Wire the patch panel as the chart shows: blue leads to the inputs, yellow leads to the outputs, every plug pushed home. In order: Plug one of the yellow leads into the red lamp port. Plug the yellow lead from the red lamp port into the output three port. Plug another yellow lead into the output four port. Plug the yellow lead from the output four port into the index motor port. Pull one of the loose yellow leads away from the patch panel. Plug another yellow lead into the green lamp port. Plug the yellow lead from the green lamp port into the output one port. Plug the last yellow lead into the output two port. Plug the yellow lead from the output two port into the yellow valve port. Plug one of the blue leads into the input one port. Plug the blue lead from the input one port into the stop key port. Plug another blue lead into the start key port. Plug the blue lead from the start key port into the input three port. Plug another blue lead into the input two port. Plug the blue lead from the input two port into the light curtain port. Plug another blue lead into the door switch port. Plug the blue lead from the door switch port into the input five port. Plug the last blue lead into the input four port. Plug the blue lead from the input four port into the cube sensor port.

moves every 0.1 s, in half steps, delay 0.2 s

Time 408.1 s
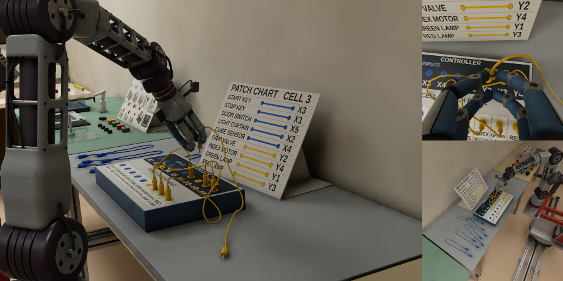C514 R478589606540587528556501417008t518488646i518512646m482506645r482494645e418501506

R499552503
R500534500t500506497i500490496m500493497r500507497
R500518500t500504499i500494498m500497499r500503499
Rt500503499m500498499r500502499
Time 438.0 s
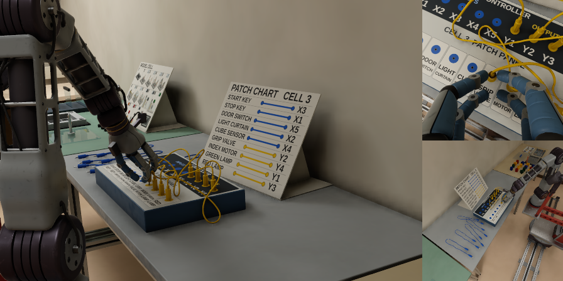C514 R444605603528589537580500440011t519487647i518514646m482513646r482486646e413500501

R501502502t500500499i500501500m500495500r500505500
Rt500500499m500495500r500505500
R498504501t500505498i500495498m500497498r500503498
R497506499t500510497i500487495m500491495r500509495
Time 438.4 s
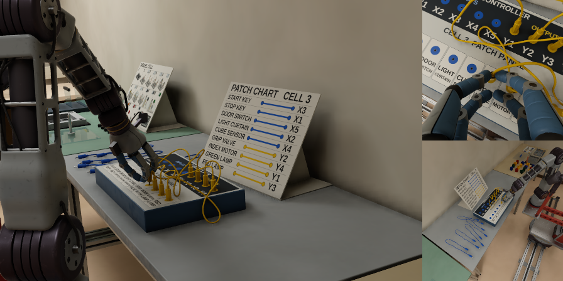C514 R444605604528589537580500440005t519491647i518512647m482507647r482492647e413500501

R497510499t500513495i500481492m500484491r500515492
R497514499t500513494i500480491m500484491r500516492
R497520497
R497522497
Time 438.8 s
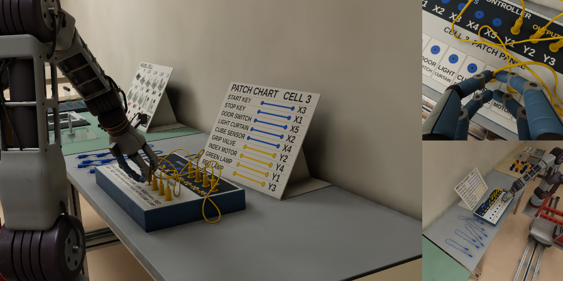C514 R444606604528589537580500440002t519494646i518511646m482505646r482494646e413500502

R499524498t499510495i500484493m500488494r500512494
R502526499t499508497i500488496m500491496r500509496
R502520499t499506498i500491497m500494498r500506498
R501518497497502503500
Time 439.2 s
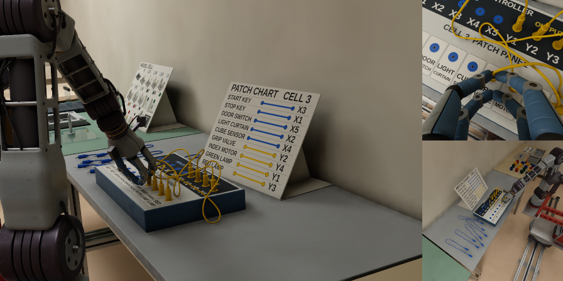C514 R443608604528588538580500440002t519494646i518511646m482505645r482494645e413500503

hold
hold
R503512497t499506498m500494497r500506497
R503506497t499502498i500495498m500498498r500502498
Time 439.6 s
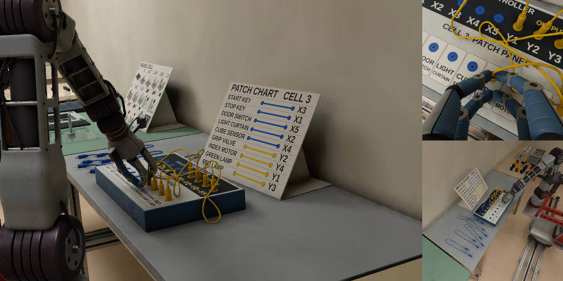C514 R443608604528588538580501440002t519493646i518511646m482506646r482493646e413500503

R502504499t499495500i500501500m500505500r500495500
R502500499t500491500i500506501m500510501r500490501
Rt500491501i500507501m500510501
R502496499i500506501
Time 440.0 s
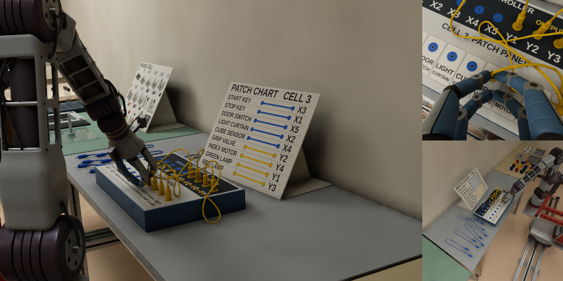C514 R443608604528589537580500440006t518490646i518511646m482508646r482491646e413500503

R500486500t500498500i500502500
R500474500
R500456500t500501500
R502438499498502501500
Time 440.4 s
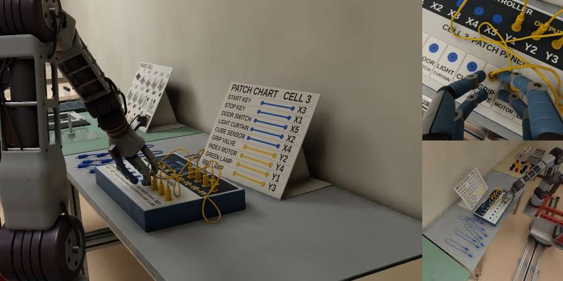C514 R443606603527589537580500440019t519482647i518517646m482517646r482484647e413500502

R507418489494506506500
R513408475489512512500
R524416452488516514500
R535434432486518515500
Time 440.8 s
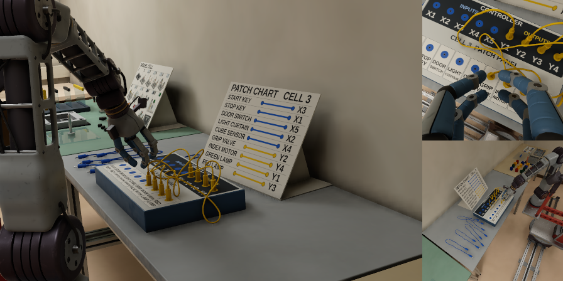C514 R445590601525591532577501437018t519483647i518517646m482517647r482483647e412499494

R542454417487518517500
R544468410487518517500
R547478407486518515500
R549480406484518516500
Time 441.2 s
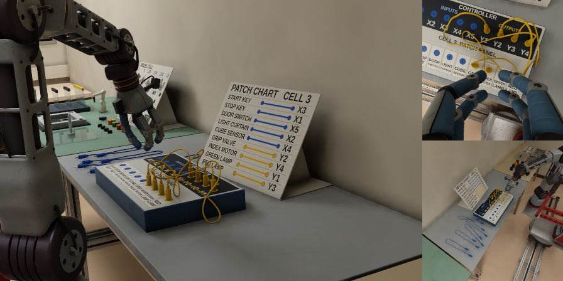C514 R451580587518596523570504429018t519483647i518517646m482517647r482483647e410499487

R549482404484518516500
R549484404484518516500
R549484404484518516500
R551484405484518516500
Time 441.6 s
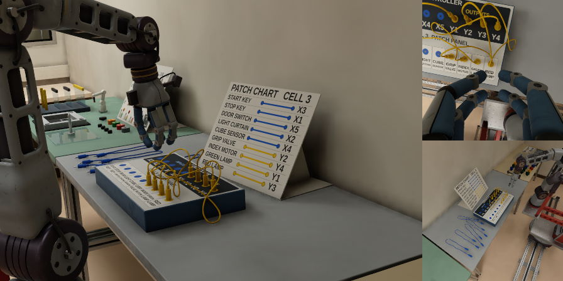C514 R462575565507599510559504419018t519483647i518517646m482517647r482483647e405500481

R551484405484518516500
R550486408485516513500
R540488424487514513500
R528492444490510509500
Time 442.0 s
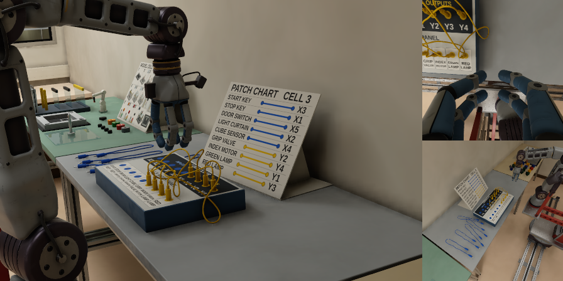C514 R470572548498600502550503413018t519483647i518517646m482517647r482483647e403500482

R517496469493506504500
hold
hold
hold
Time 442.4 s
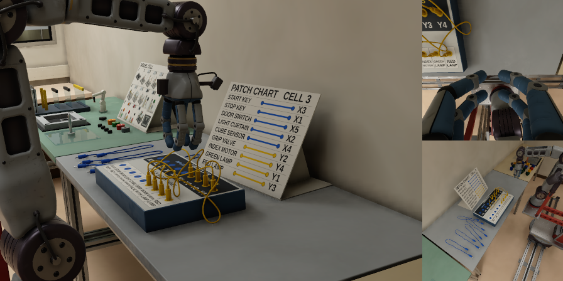C514 R475570538492600497544501410018t519483647i518517646m482517647r482483647e404499485

hold
hold
B500503500
B500508500
B500514500
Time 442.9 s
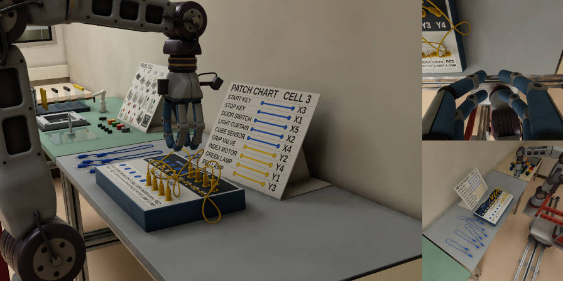C514 R475570538492600497544500410018t519483647i518517646m482517647r482483647e404499485

B500520500
B500526500
B500532500
B500538499
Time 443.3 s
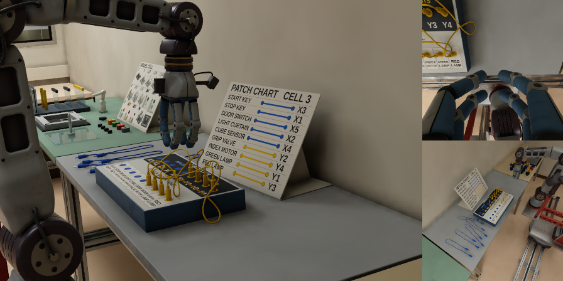C514 R472570544492600497544500410018t519483647i518517646m482517647r482483647e402499489

B500543499
B500548500
B500552500
B500556500
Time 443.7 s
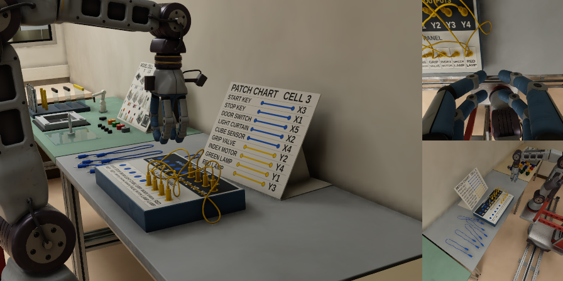C514 R466570558492600497544500410018t519483647i518517646m482517647r482483647e395499503

B500560499
B500564499
B500568499
B500571500
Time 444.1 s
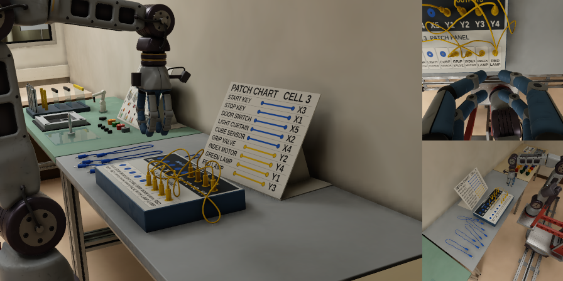C514 R454570582492600497544500410018t519483647i518517646m482517647r482483647e382499529

B500573500
B500574500
B500576499
B500577499
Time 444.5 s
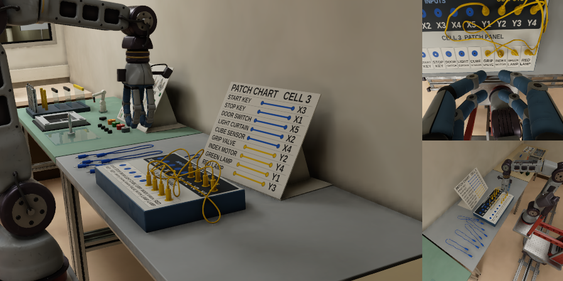C514 R442570606492600497544500410018t519483647i518517646m482517647r482483647e373499549

B500578499
B499578500
B499578500
B500577500
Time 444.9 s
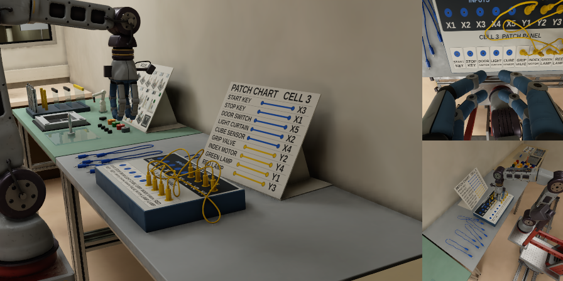C514 R429570634492600497544500410018t519483647i518517646m482517647r482483647e359499578

B500575499
B500573499
B500571499
B499569500
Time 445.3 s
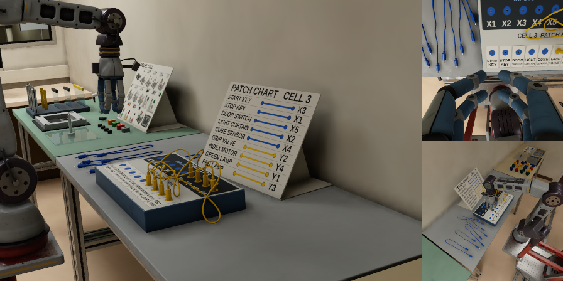C514 R413570666492600497544500410018t519483647i518517646m482517647r482483647e342499613

B499566500
B500562500
B500558499
B500554499
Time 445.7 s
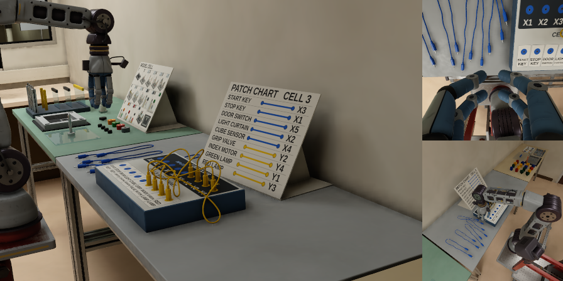C514 R403570688492600497543500410018t519483647i518517646m482517647r482483647e332499632

B500550500
B499545500
B499539500
B500534500
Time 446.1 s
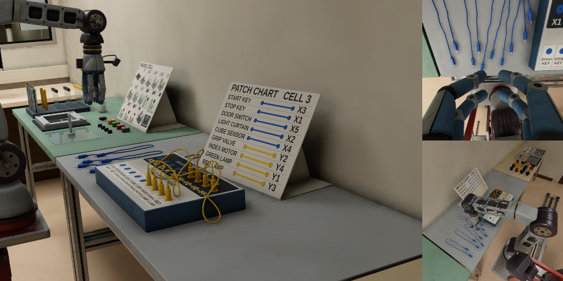C514 R393570707492600497543500410018t519483647i518517646m482517647r482483647e322499653

B500528500
B500523500
B500516499
B500511500
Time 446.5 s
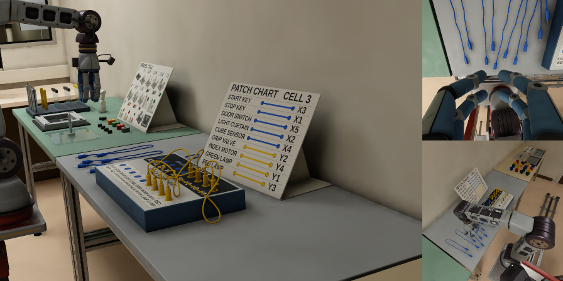C514 R387570719492600497543500410018t519483647i518517646m482517647r482483647e316499666

hold
hold
hold
hold
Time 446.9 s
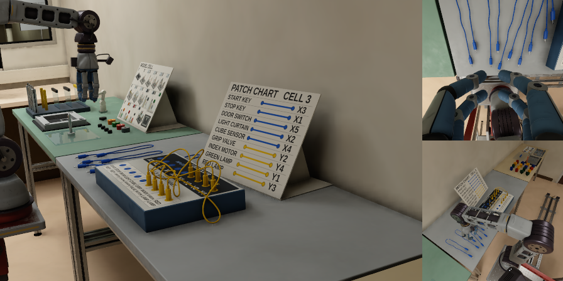C514 R386570723492600497543500410018t519483647i518517646m482517647r482483647e314499670

hold
R516508491496494506500t500497500i500502500m500502500r500497500
R536518480489488510500
R556528471482484516500t500498500m500502500r500498500
R566532464477480520500
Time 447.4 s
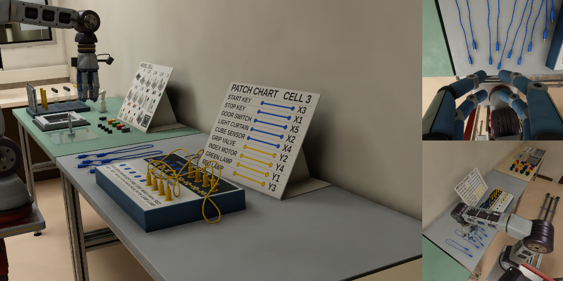C514 R387570722491600496545500411019t519483647i518517646m482517647r482483647e315499671

R574538461476476523500
R573540459476474523500
R575540459475476521500
R575540461475476521500
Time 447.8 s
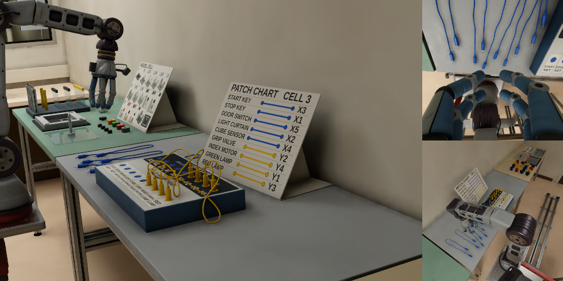C514 R399577715480596480557495418022t519481647i518519646m482519647r482481647e332500681

R574538461473476521500
R572540464473476521500
R574540463475476521500
R574542461476474523500
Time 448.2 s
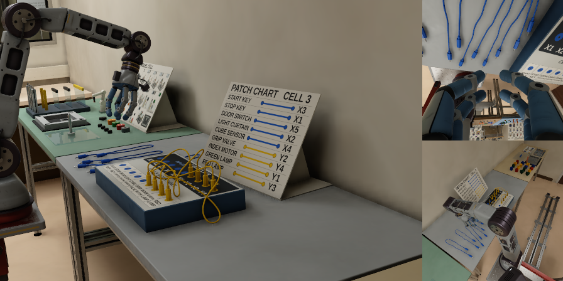C514 R415585706470586459571492430022t519481647i518519646m482519647r482481647e352505690

R572542462476474523500
R568546465475476521500
R563556469475476521500
R553566476475476521500
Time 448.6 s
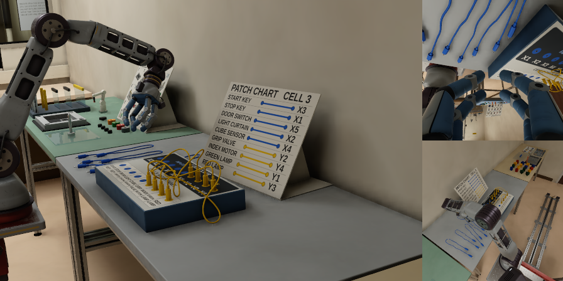C514 R430593697466573440584494446022t519481647i518519646m482519647r482481647e371514698

R535564484482482514500
R516552492490488508500
R504530499497494503500
hold
